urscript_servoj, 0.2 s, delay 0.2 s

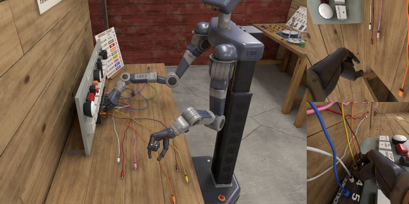R joints -13 43 22 46 38 -58 -132, 699 -53 878, 74 6 -67, -8 100 0, 2, tips 17 34 124, 16 58 126, 7 44 64, -11 43 56, -22 41 52. L joints 63 5 -16 114 26 -65 -88, 420 488 971, 32 69 -64, -91 42 0, 13, tips 15 -27 124, 15 -67 125, 7 -44 74, -10 -40 66, -21 -39 60. Torso joints 635. Base. Camera 473 1275 1733, -5 -85 -52, -100 6 0
servoj([-0.2291, 0.7497, 0.3846, 0.8095, 0.6638, -1.0060, -2.3067]) # right
rq_move(250) # right
set_thumb([0.017, 0.034, 0.124]) # right
set_index([0.016, 0.058, 0.126]) # right
set_middle([0.007, 0.044, 0.064]) # right
set_ring([-0.011, 0.043, 0.056]) # right
set_little([-0.022, 0.041, 0.052]) # right
servoj([1.0977, 0.0830, -0.2767, 1.9924, 0.4556, -1.1271, -1.5413]) # left
rq_move(219) # left
set_thumb([0.015, -0.027, 0.124]) # left
set_index([0.015, -0.067, 0.125]) # left
set_middle([0.007, -0.044, 0.074]) # left
set_ring([-0.010, -0.040, 0.066]) # left
set_little([-0.021, -0.039, 0.060]) # left
set_torso([0.635])
set_base([0.000, 0.000, 0.0000])

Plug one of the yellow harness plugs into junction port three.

servoj([-0.2217, 0.7629, 0.3851, 0.7862, 0.6655, -0.9952, -2.3178]) # right
rq_move(255) # right
set_thumb([0.016, 0.049, 0.119]) # right
set_index([0.018, 0.042, 0.120]) # right
set_middle([0.007, 0.045, 0.063]) # right
set_ring([-0.010, 0.043, 0.057]) # right
set_little([-0.022, 0.042, 0.051]) # right
servoj([1.0958, 0.0847, -0.2781, 1.9901, 0.4528, -1.1258, -1.5387]) # left
set_thumb([0.015, -0.026, 0.125]) # left
set_middle([0.006, -0.044, 0.073]) # left
set_ring([-0.010, -0.040, 0.065]) # left
set_little([-0.022, -0.039, 0.060]) # left
